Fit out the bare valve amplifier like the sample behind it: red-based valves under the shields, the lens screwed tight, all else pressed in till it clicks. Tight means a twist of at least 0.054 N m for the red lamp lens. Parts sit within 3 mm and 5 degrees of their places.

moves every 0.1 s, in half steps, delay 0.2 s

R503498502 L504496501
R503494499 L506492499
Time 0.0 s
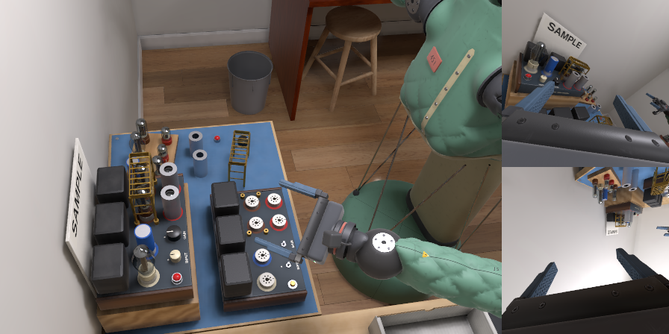C551 R481683569440513421579520442110e604722688 L517688376412512546538460583110e685667313

R503486499e494480501 L504484498e493488500
R503476499e494470501 L503474499e491478499
R503466502e497460501 L504466501e491466499
R503456502e496452499 L506456499e493458500
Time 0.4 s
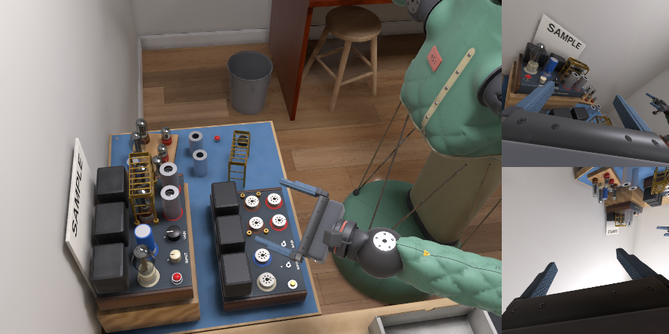C551 R481681569440513421579520442110e604720688 L516686376412512546538460583110e685666313

R503446502e494444501 L506444499e493448500
R503440499e492438502 L506438499e493444500
R503444499e492438502 L504442501e493446500
R503448499e494442501 L503446499e493450500
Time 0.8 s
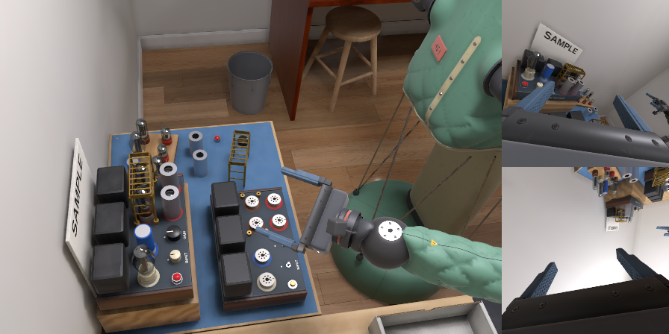C551 R481672569440513421579520442110e604712688 L517677376412512546538460583110e685657313

R503450502e496444502 L503450499e493452500
R503454502e494448501 L506454499e493456500
R504458501e494452501 L506456499e493458500
R503460499e496454499 L504458501e491460499
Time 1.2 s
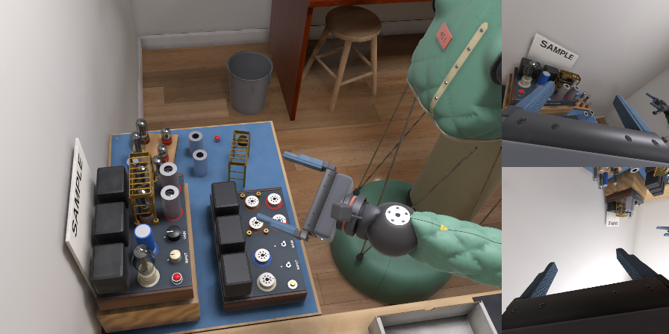C551 R481661569440513421579520442110e604701689 L516666376412512546538460583110e685646313

R503458499e496452499 L504456501e491458499
R503450499e494444501 L504450501e493452500
R504454501e494446501 L506452499e493456500
R503454502e494448501 L506454499e493458500
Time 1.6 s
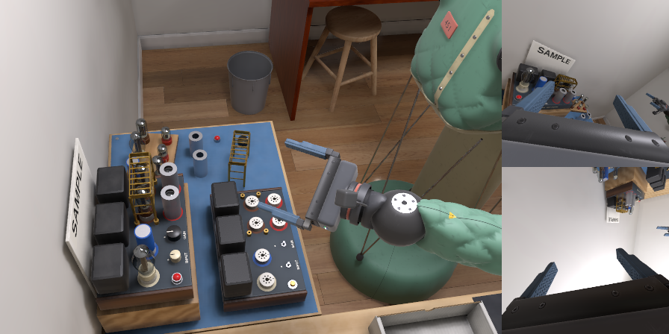C551 R481653569440513421579520442110e604693688 L516657376412512546538460583110e685638313

R503458502e494452501 L506456499e491458499
R504456501e494450501 L503454499e491458499
R504458501e494452501 L503456499e491460499
R503462499e494454501 L506462499e491462499
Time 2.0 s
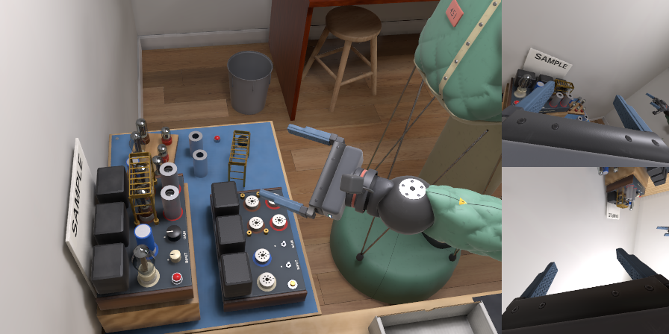C551 R481644569440513421579520442110e604684689 L517648376412512546538460583110e685629313

R503458499e494450501 L506456499e493458500
R504456501e494450501 L506454499e491458499
R504458501e496452499 L504458501e491460499
R503470502e498458499 L504468501e489468498
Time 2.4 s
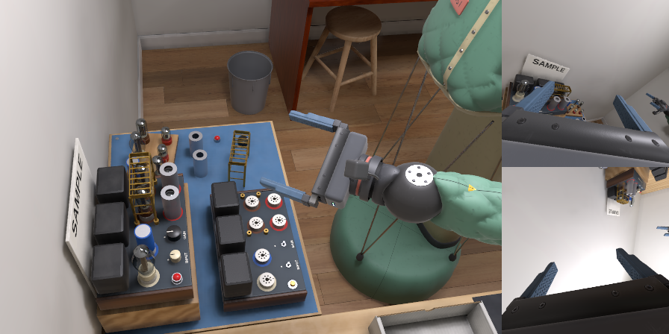C551 R481635569440513421579520442110e604676689 L516640376412512546538460583110e685620313

R502478501 L506476499e488478499
hold
hold
R504494501
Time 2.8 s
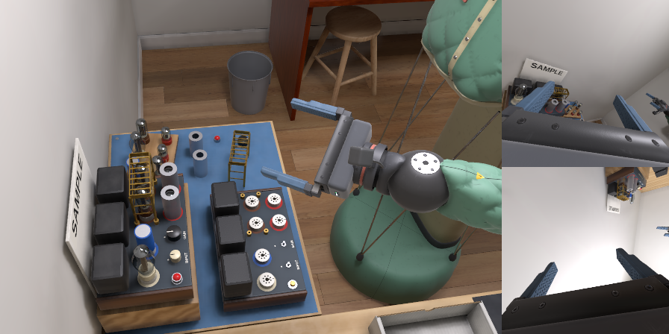C551 R481630569440513421579520442110e605669688 L517635376412512546538460583110e685614313

hold
hold
B500501501
B501508510
B502521525
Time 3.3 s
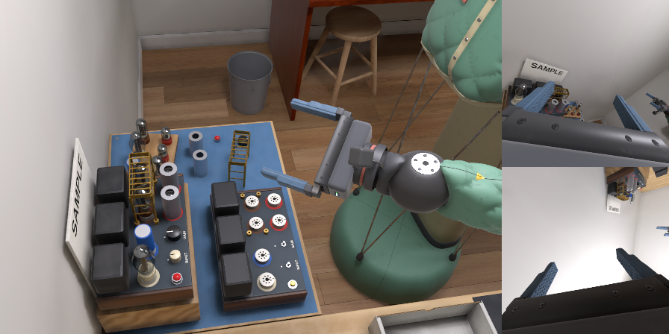C551 R481630569440513421579520442110e605669688 L516635376412512546538460583110e685614313

B502533540
B502541549
B503545553
B503541548
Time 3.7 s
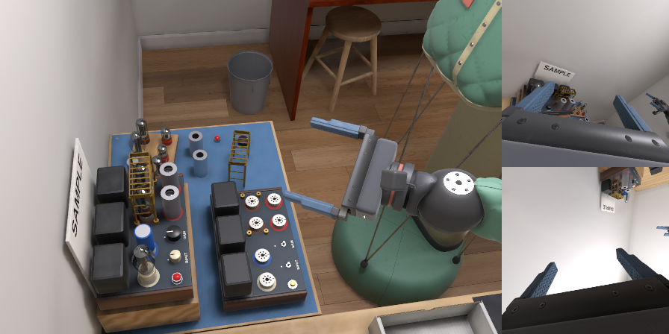C551 R479631550445513417583519448110e594667676 L526634360409512540532460586110e700614306

B502530537
B501516520
hold
hold
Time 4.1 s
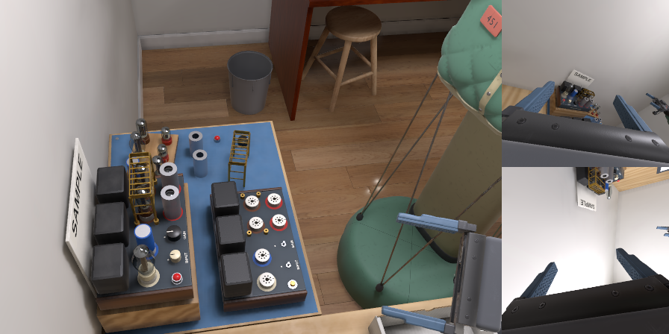C551 R480629503457514411589520460110e576669647 L553636321405511528521459589110e730614295

hold
hold
hold
hold
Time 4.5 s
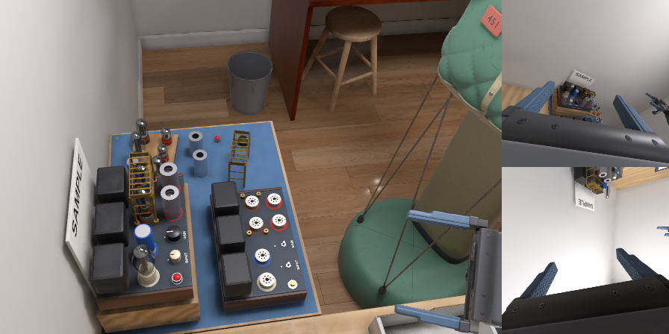C551 R479631504458513410590519460110e575670644 L554634323404512526520460590110e732613294

hold
hold
hold
hold
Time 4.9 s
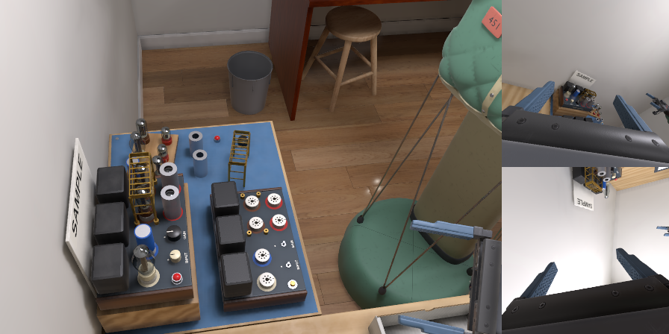C551 R480630501458514410590520461110e575668645 L555635320404512526520459589110e733614294

R502506494509498508500
R504514483518498517460
R506516477523498520460
R507518478523496520460
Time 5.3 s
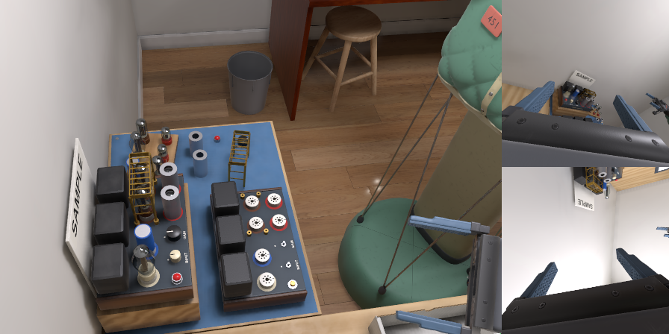C551 R479631502458514410590522461110e574667645 L555635322404512526520460589110e733614295

R508516481521494519460
R507516483521494519460
R506516485521496519500
R507518486523496520500e479446495
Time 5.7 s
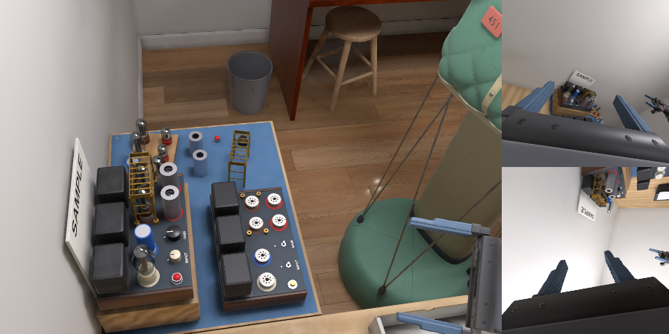C551 R480635497458522412586541469060e571657646 L555635321404512526520460589110e733614295

R510522485524494521500e475508483
R512526482527490521500e468568469
R511528481529490522500e461598454
R509528480529490525500e462602450
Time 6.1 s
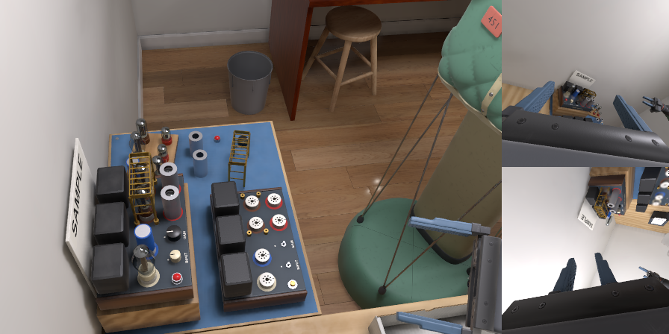C551 R480640493457530415579557480036e568647646 L555635321404512526520460589110e733614295

R511532476532488527500e460588449
R519546465544480535500e452560446
R526562455556472546500e446542444
R534572450565464550500e441534438
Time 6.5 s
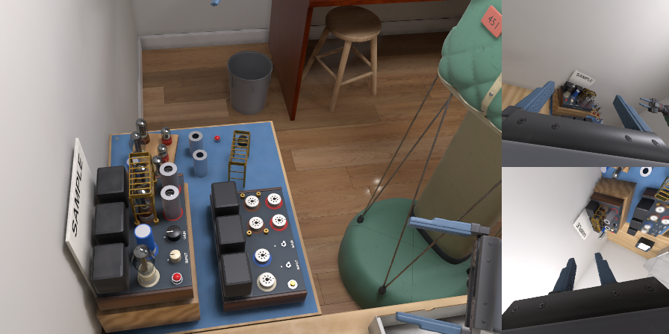C551 R482646488457541420568573501036e562663638 L555635321404512526520460589110e733614295

R541580451570458550500e440536432
R545586451572452547500
R550590455570448543500
R555592458569444537500
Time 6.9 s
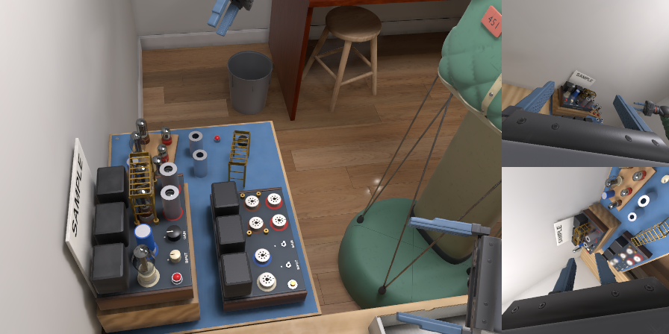C551 R488662477458561432534579550036e551670627 L555635321404512526520460589110e733614295

R560594461567440533500
R566596463567438529500
R570598465565436525500
R564586471555442518500
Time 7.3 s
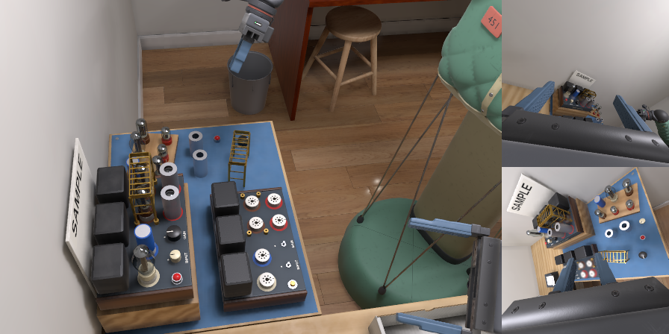C551 R499682467461579452485546587036e540676613 L555635321404512526520460589110e733614295

R559576477547450513500
R546556486536462508500
R536542490527470504500
R522526496516482501500
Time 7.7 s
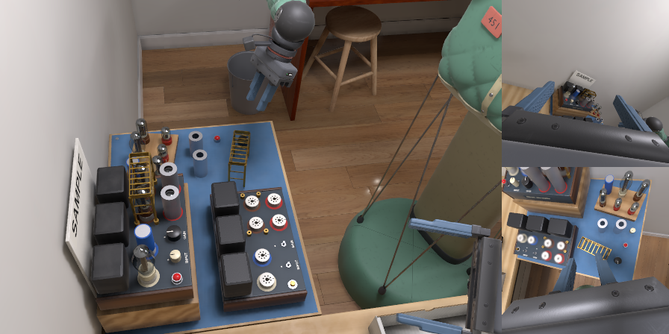C551 R513701460465589472444503582036e532681599 L555635321404512526520460589110e733614295

R510510500507492500500
R503502502503498499500
hold
hold
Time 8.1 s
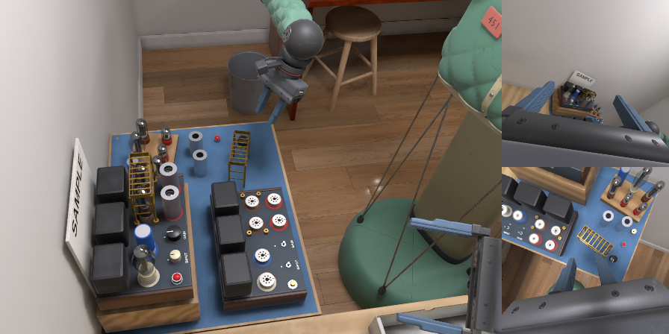C551 R518708458466592479432491573036e529682593 L555635321404512526520460589110e733614295

hold
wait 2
R502494504
hold
R502496504
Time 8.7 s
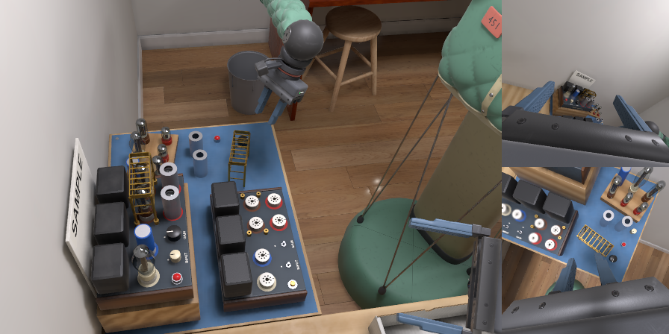C551 R518708458467592480432491573036e529683593 L555635321404512526520460589110e733614295

hold
hold
R496492509501502498500
R486490517501504496500
R469500532502510489500
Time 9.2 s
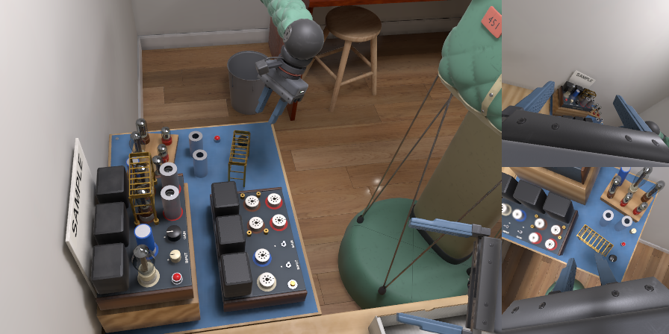C551 R518708459467592480432491573036e529682593 L555635321404512526520460589110e733614295

R452518549504514483500
R436536565505520482500
R427548571506524480500
R426554573507524478500
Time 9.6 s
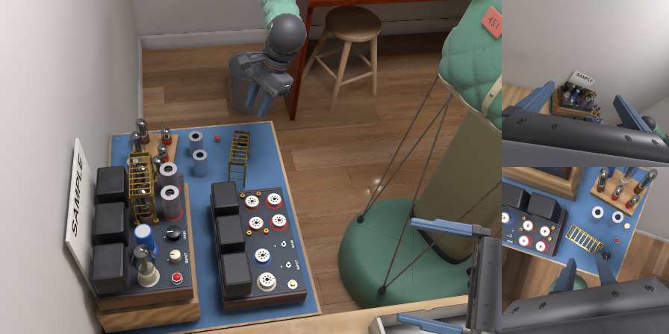C551 R510710466474595485437495578036e531680598 L555635321404512526520460589110e733614295

R429558572510524475500
R439556565511522473500e506512502
R449550553510518475500
R464544538509512484500
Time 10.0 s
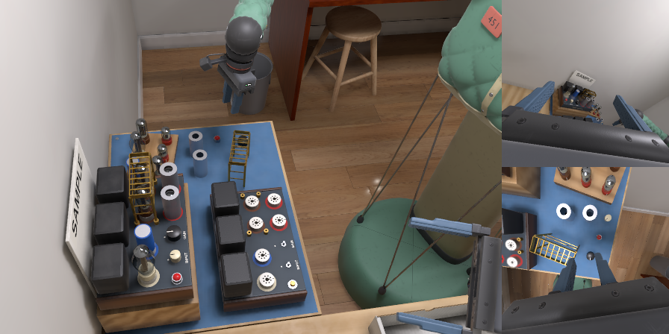C551 R494722481489599494452500588036e535677605 L555635321404512526520460589110e733614295

R476536527506508492500
R490524515
R497510508500502500500
R501502503
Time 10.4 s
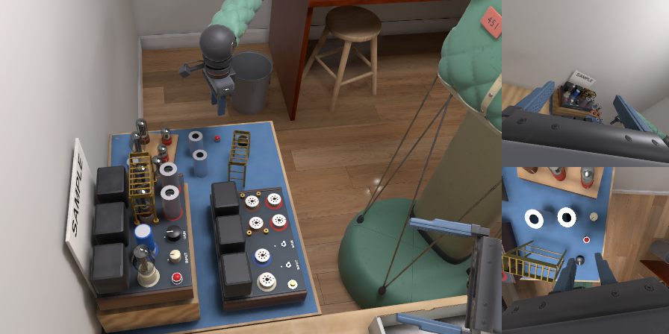C551 R487731488500600500459500591036e536679605 L555635321404512526520460589110e733614295

hold
hold
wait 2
R501508503
R501524503
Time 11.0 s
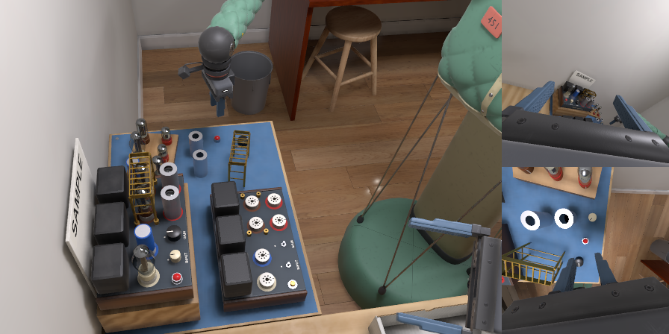C551 R487732489500600500460500592036e536680606 L555635321404512526520460589110e733614295

R499548502
R499566502
R501576503
R501578503500500500500
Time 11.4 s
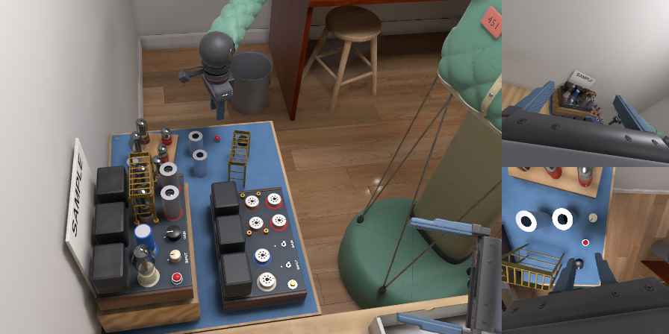C551 R487737488500600500460500592036e537681605 L555635321404512526520460589110e733614295

R501574503
R503566502
R501552503
R501534503
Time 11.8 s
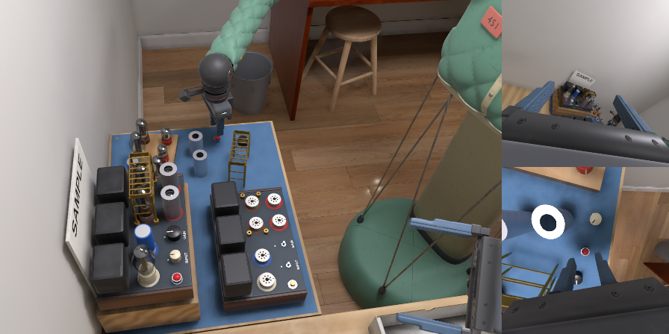C551 R486754489500600500460500592036e538687604 L555635321404512526520460589110e733614295

R501520503
R501510503
hold
hold
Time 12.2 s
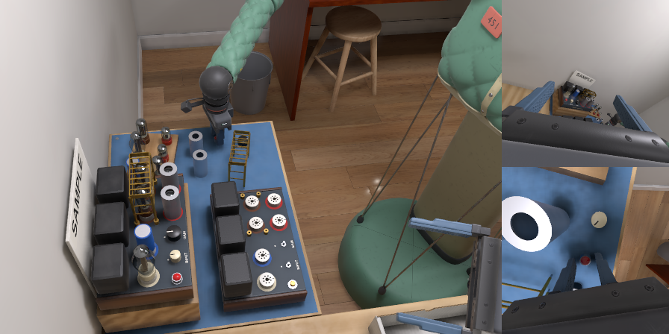C551 R486763489500600500460500592036e539690603 L555635321404512526520460589110e733614295

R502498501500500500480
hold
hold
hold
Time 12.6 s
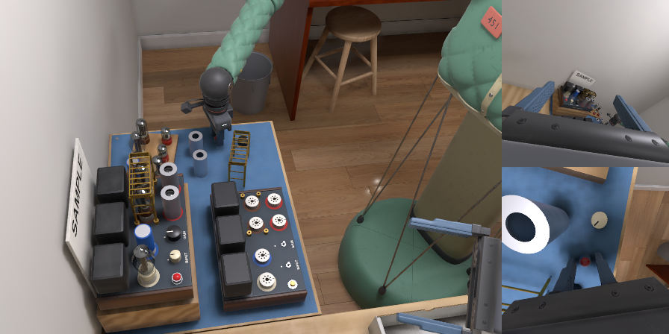C551 R486763489500600500460500592028e539690602 L555635321404512526520460589110e733614295

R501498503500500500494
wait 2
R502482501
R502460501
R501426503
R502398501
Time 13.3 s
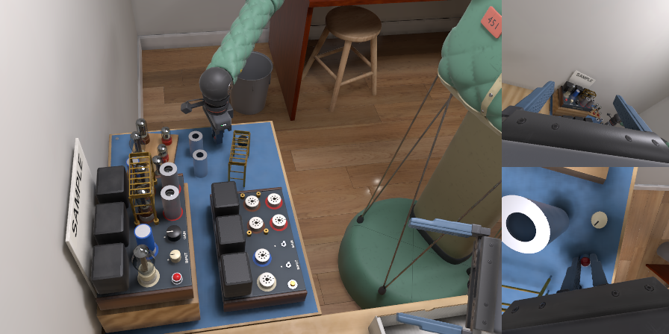C551 R486762489500600500460500592019e539690602 L555635321404512526520460589110e733614295

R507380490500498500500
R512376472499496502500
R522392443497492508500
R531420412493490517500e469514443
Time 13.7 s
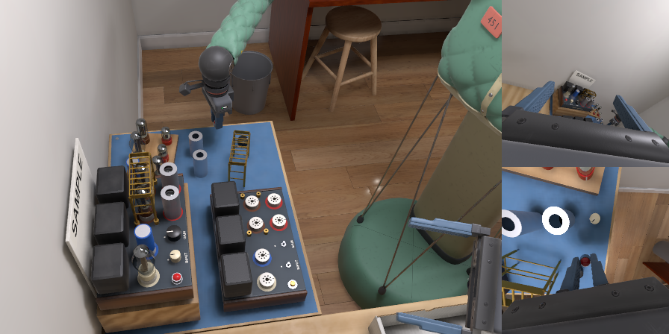C551 R487743488500600500459500591020e537683604 L555635321404512526520460589110e733614295

R537454385486486531500e476534433
R540480375480486540500e481542432
R544498372481484535500e483548425
R548504370482484526500e483554411
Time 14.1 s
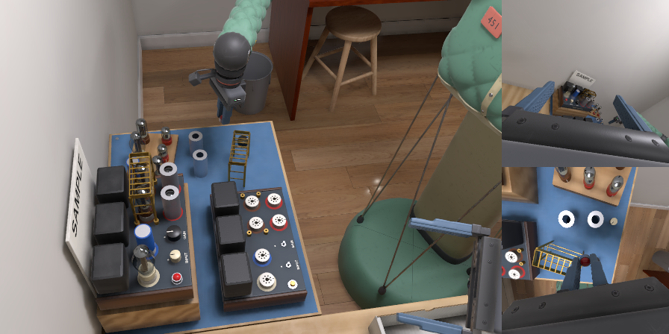C551 R492726470487599494453499588019e531684595 L555635321404512526520460589110e733614295

R551508372488484514500e481550397
R551510375494484505500e480544387
R551510375496482499500e482540381
R554510372496482499500e485536376
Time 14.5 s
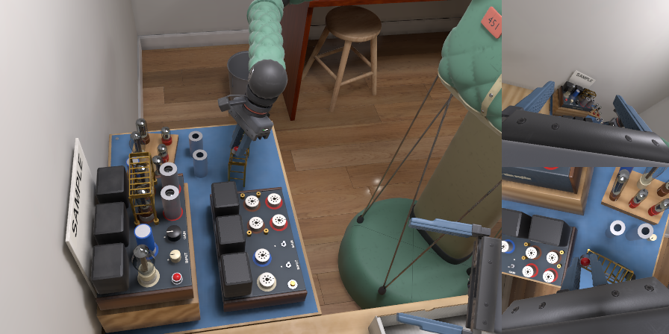C551 R502726442470593481444499582019e527693578 L555635321404512526520460589110e733614295

R553508376496484499500e489530378
R556508376498484499500e493526372
R555510380506484492500e497518362
R557510381516484484500e498508346
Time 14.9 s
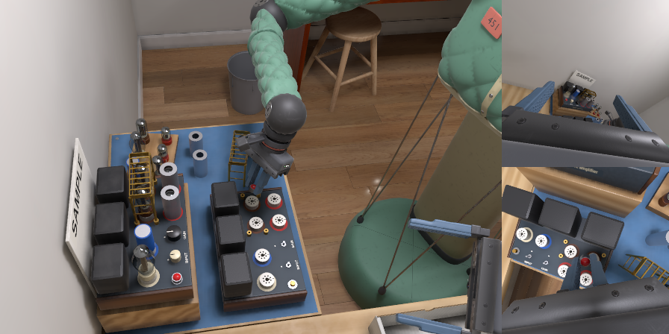C551 R513729415473593475434501575019e524701553 L555635321404512526520460589110e733614295

R558512383527484475500e502496327
R558516387535484470500e509488317
R554516396531486475500e519484334
R547520411524488483500e525488360
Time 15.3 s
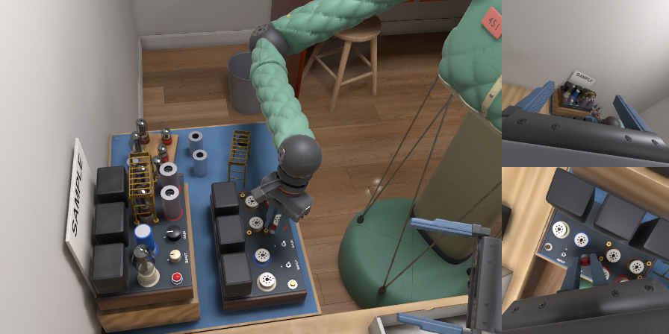C551 R524732389486597483425501567019e524703522 L555635321404512526520460589110e733613295

R532526439510492492500e525498410
R517528468501496498500e519506450
R507522490e514508476
R503512499
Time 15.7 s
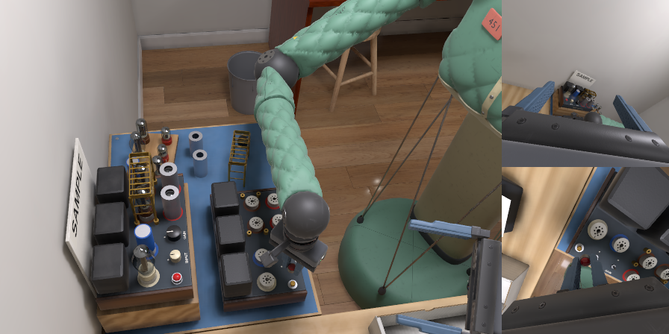C551 R534738370500600501420500560019e528700495 L555635320404512526520459589110e733613295

R501504503500500500500
R500500500
hold
hold
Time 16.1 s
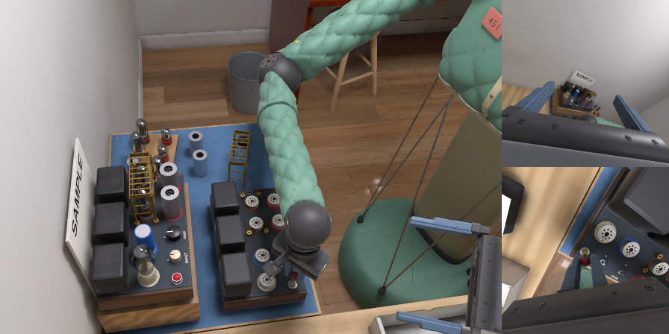C551 R535741368500600500420500559019e529702494 L555635321404512526520460589110e733613295

hold
hold
hold
hold
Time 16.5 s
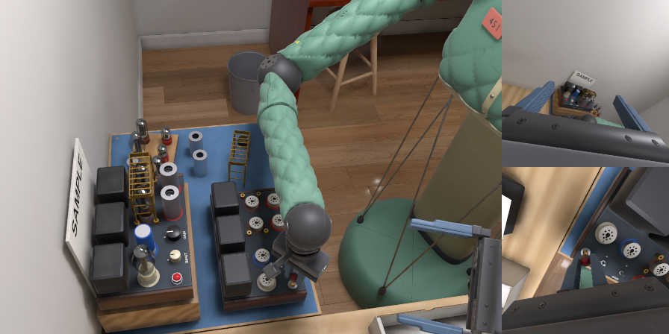C551 R535741367500600500420500559019e529702493 L555635321404512526520460589110e733613295

R502508504
R501520506
R501526506
R502524504
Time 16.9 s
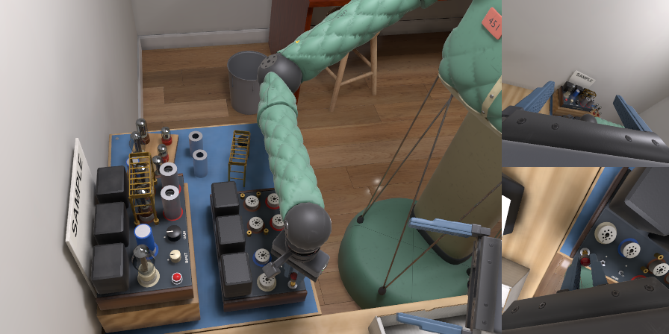C551 R535742368500600500420500559019e529702494 L555635321404512526520460589110e733613295

R502518504
R501512503
R501506503
R502506501
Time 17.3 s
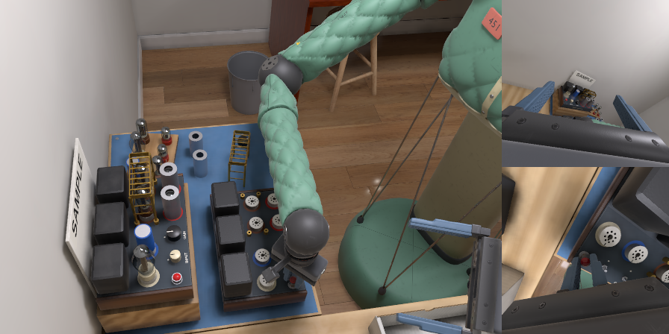C551 R535748368500600500420500559019e530703494 L555635321404512526520460589110e733613295

hold
R502508501
hold
hold
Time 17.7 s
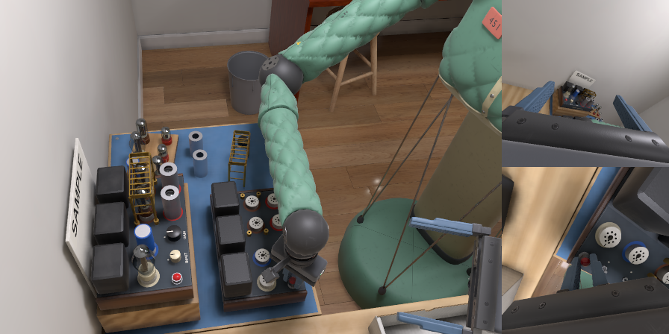C551 R535748368500600500420500559019e530703494 L555635321404512526520460589110e733613295

R503504502
R503502502
L505494503
R504502501
hold
R504502501
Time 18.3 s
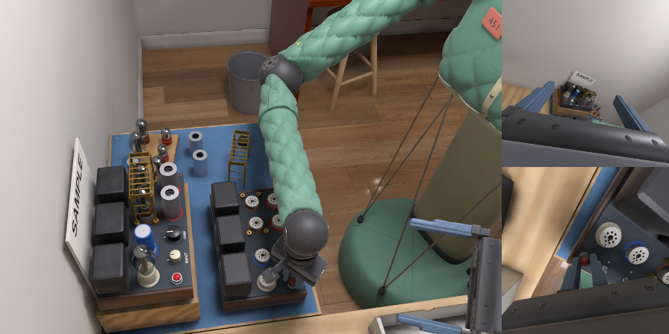C551 R535748368500600500420500559019e530703494 L555635321404512526520460589110e733613295

R503502502
R502502504
hold
hold
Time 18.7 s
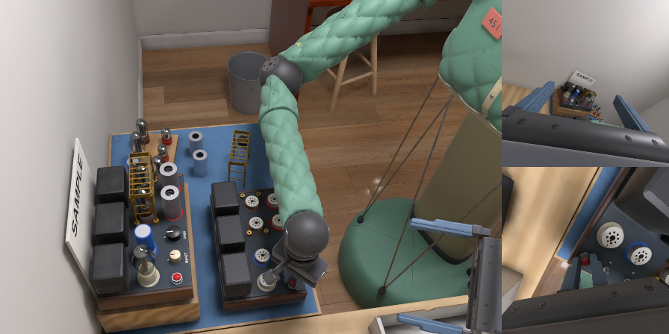C551 R535749368500600500420500559019e530704494 L555635321404512526520460589110e733613295

hold
R503500502500538500500e521524487
R503500502500580500500
R503500502498606499500e543550483
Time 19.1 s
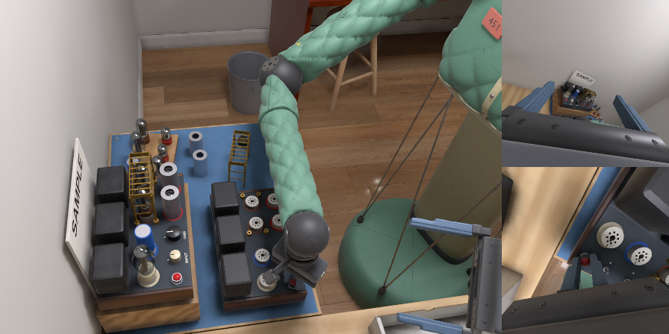C551 R535749368500600500421499562019e530704494 L555635321404512526520460589110e733613295

R503500502498618499500
R503500502498620499500e554554478
R503500502498620499500
R503500502498624499500e561556474
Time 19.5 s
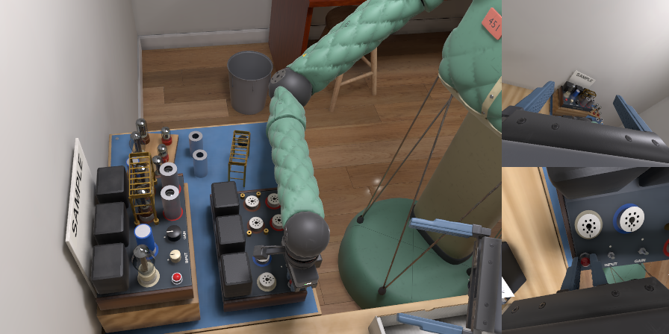C551 R535749368500600500486500599019e537713493 L555635321404512526520460589110e733613295

R503500502499622497500e566554470
R503500502499622497500e570552468
R503500502498624499500e574548466
R503500502500624500500
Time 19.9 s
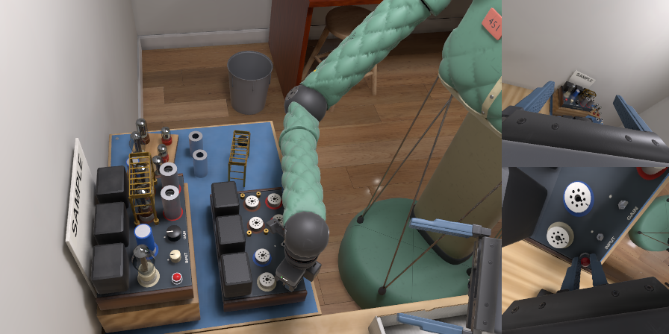C551 R535749368500600500568500574019e549724490 L555635321404512526520460589110e733613295

R505500503499624497500e579542459
R505500503499624497500e584540455
R505500503499624497500e587534451
R505500503499618497500
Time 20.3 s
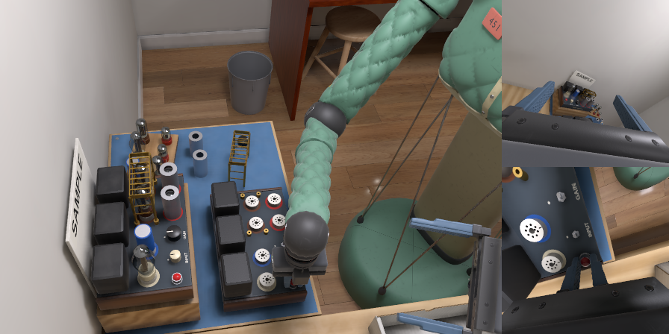C551 R535749368500600499600500494019e564734485 L555635321404512526520460589110e733613295

R505500503501612498500e547512467
R505500503499612497500e519502479
R505500503499612497500e502496489
R505500503501612498500e498494492
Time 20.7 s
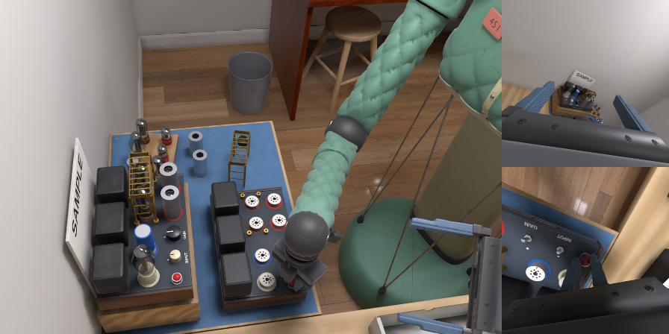C551 R535749368500600500561500421019e578740478 L555635321404512526520460589110e733613295

R503500502501612498500e498494492
R503500502499612497500e498494492
R503500502498610499500e498494492
R503500502500608500500e492494494
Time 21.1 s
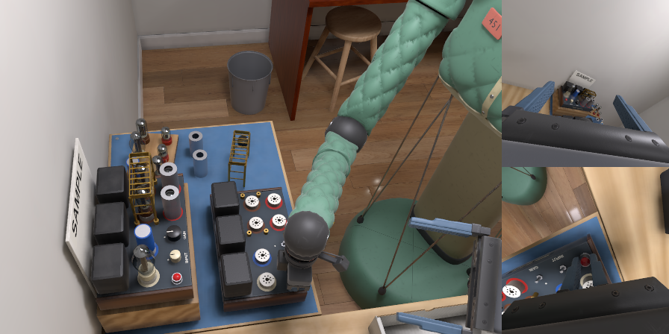C551 R535749368500600500485499401019e579740478 L555635321404512526520460589110e733613295

R503500502500606500500e471486504
R503500502499588497510e456480511
R503500502499552497500
R503500502500518500500e488492497
